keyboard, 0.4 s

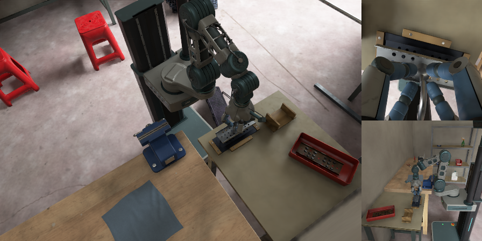R 153 898 519, 0 100 0, -100 0 -1, 27, tips 0 -23 157, 23 0 157, 0 24 157, -23 0 157. Base. Camera 1874, -8 85 52, 100 10 0

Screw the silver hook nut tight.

> s1 q42 z10 thumb 0 -2 1 index 3 0 1 middle 0 1 0 ring -2 0 1
